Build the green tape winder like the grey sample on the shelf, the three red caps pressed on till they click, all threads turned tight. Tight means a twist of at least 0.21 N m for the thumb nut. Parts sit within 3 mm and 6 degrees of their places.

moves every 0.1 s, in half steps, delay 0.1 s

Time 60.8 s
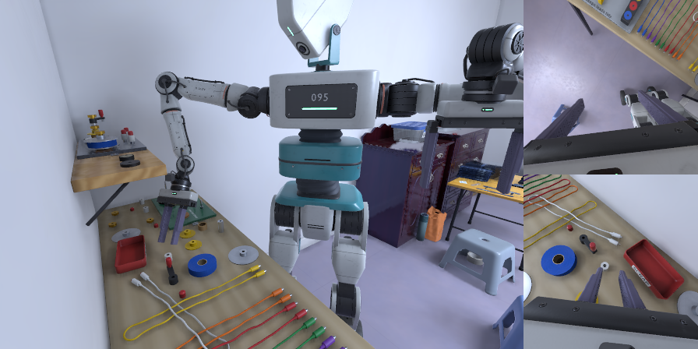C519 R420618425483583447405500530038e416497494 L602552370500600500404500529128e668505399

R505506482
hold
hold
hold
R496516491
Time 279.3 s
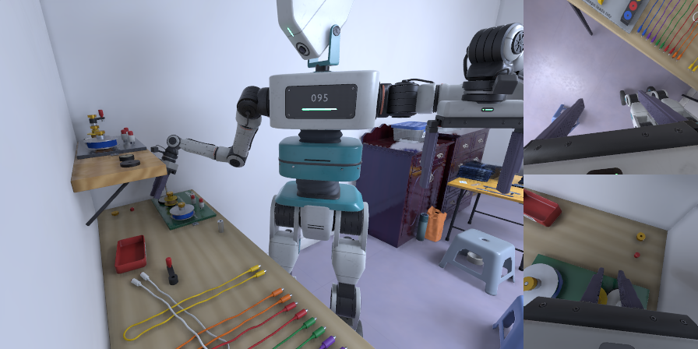C519 R369615515461586466435501576033e466570524 L602552370500600500404500529128e668505399

R405526505496524507500
R416512506499522506500
R441508505500516504500
R466510505501512503500
R485508503
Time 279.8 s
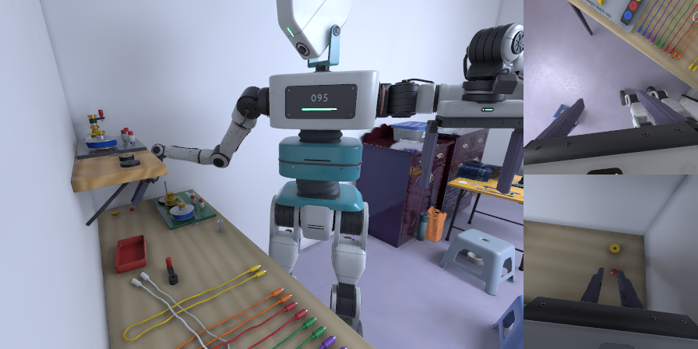C519 R348621516452583471450501586033e453567518 L602552370500600500404500529128e668505399

hold
hold
R502502501
hold
hold
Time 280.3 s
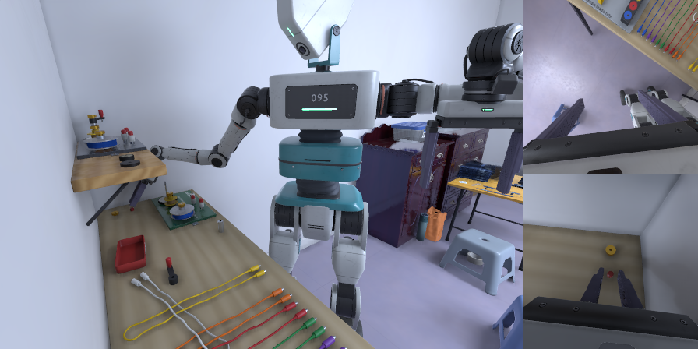C519 R347621517451583473451500587033e453567518 L602552370500600500404500529128e668505399

R491512495
R483522493
R485524494
R493520496
R498512499
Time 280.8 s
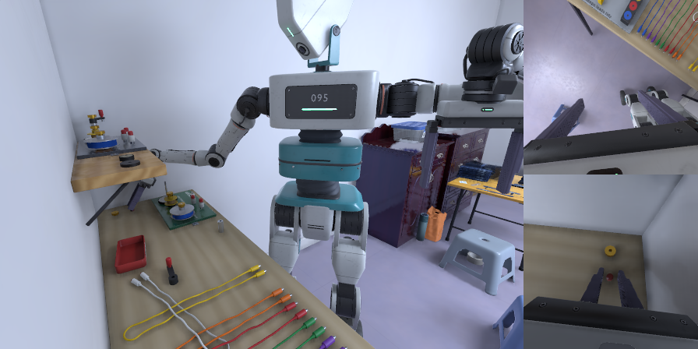C519 R344626515451583473451500587033e450567516 L602552370500600500404500529128e668505399

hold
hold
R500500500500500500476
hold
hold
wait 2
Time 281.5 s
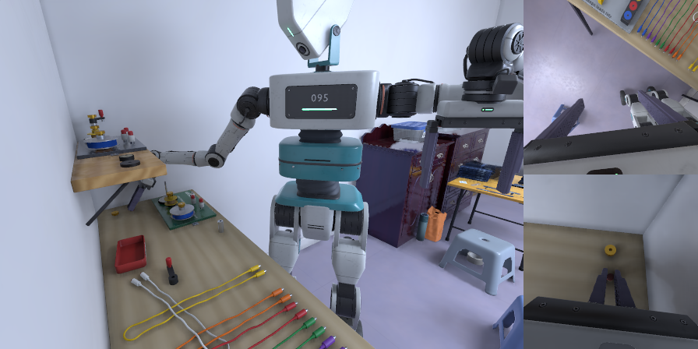C519 R344627515451583473451500587016e450567516 L602552370500600500404500529128e668505399

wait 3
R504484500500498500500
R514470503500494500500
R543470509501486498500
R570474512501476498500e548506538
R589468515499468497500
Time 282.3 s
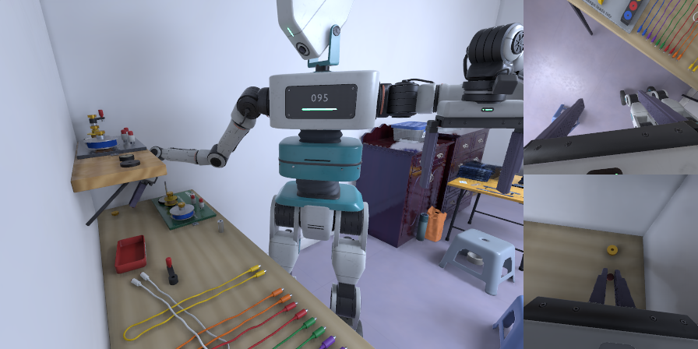C519 R348622516453583471446499584016e453567518 L602552370500600500404500529128e668505399

R598460515499464497500
R600454516499464497500
R599450518499466497500
R597446521498466499500
R596448523498466499500
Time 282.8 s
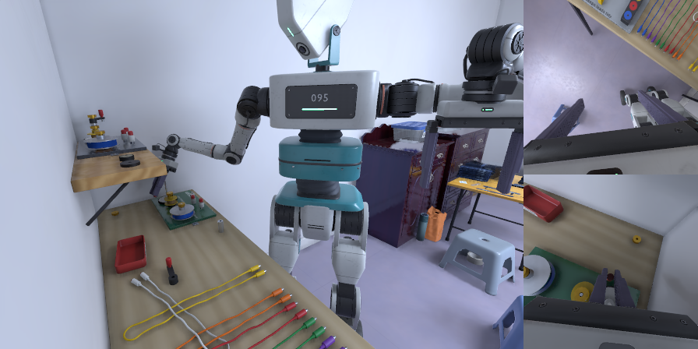C519 R377609521466584458422500562016e473567532 L602552370500600500404500529128e668505399

R599454527498466499500
R600464529498468499500
R596482532498470499500
R586506534497472501500
R565534527497478501500
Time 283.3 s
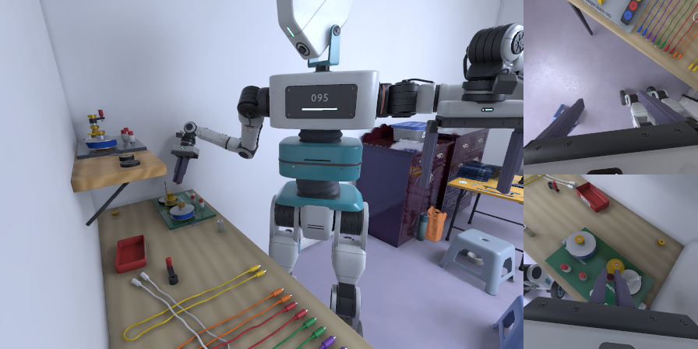C519 R403600529479584449407499537016e487563539 L602552370500600500404500529128e668505399

R543554518498486499500
R522552509499492497500
R509538505
R501520503
hold
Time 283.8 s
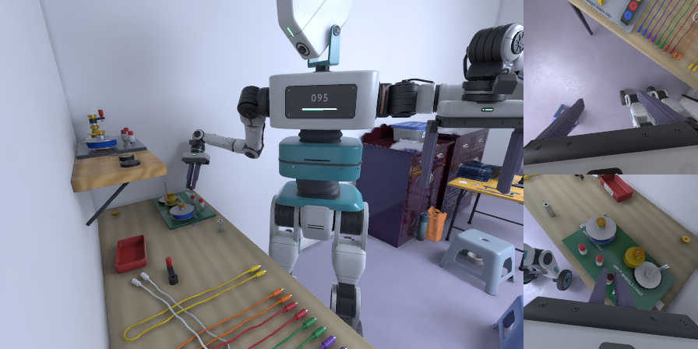C519 R412611533485583446404501527016e489564538 L602552370500600500404500529128e668505399

hold
hold
R501504498
R501508498
R501510498
R500510500
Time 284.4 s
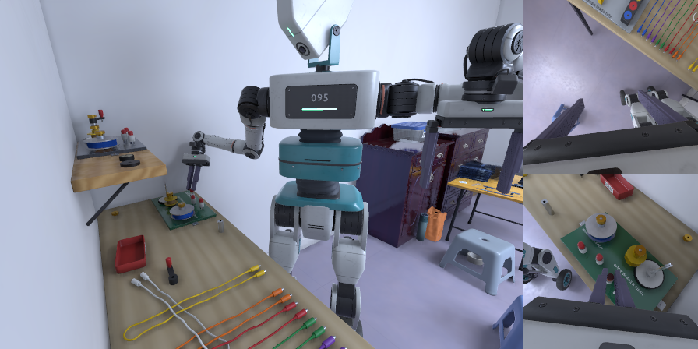C519 R412612533485583446404500527016e490564537 L602552370500600500404500529128e668505399

R500512500
R498512499
R500508500
R500502500
hold
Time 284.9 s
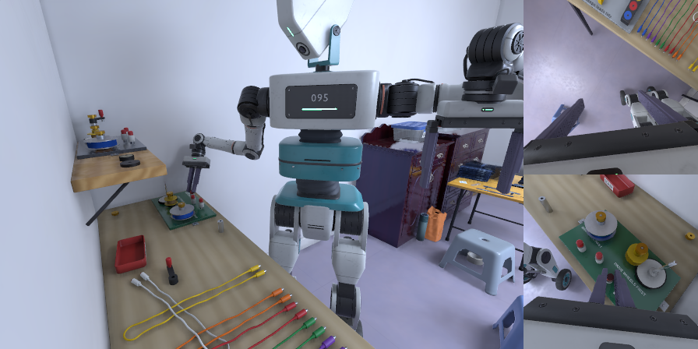C519 R412615533485583446404500527016e490565537 L602552370500600500404500529128e668505399

hold
R500502500500500500512
hold
hold
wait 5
R500492500504496500500
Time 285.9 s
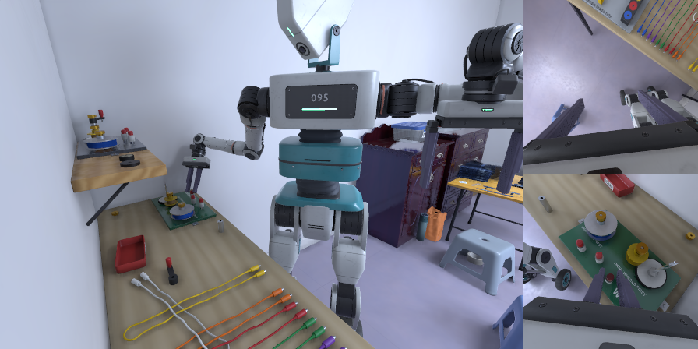C519 R412615533485583446404500527028e490565537 L602552370500600500404500529128e668505399

R502486501513494498500
R501490503521490495500
R501496503529488492500
R501496503533486492500
R503496504534484495472
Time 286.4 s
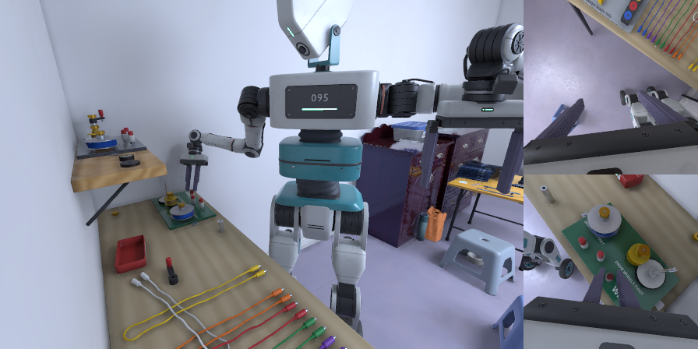C519 R412613533491591458402500521028e489563539 L602552370500600500404500529128e668505399

R502496505534484495500
R500494504534484495500
R500494504531486496500
R500494504528488499500
R501496503521490499500
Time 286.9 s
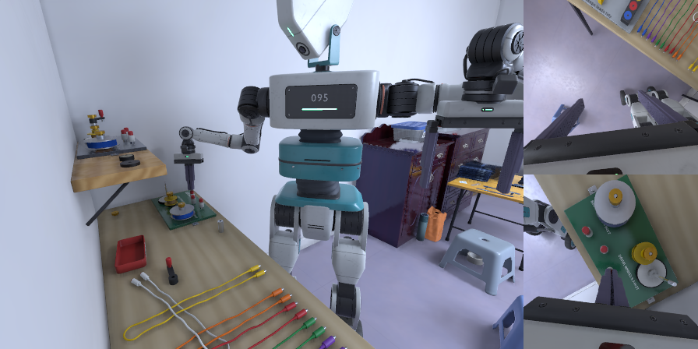C519 R412612534500600491400500505000e486558543 L602552370500600500404500529128e668505399

R499500502512494499500
R499500502504498500500
R500500500
R501500498500500500500
hold
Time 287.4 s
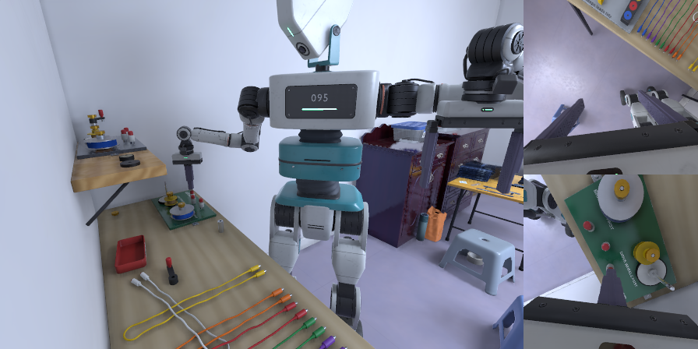C519 R412611535500600500400500501000e486557543 L602552370500600500404500529128e668505399

R500500500
hold
R500504500
R500512500
R500518500
R500518500
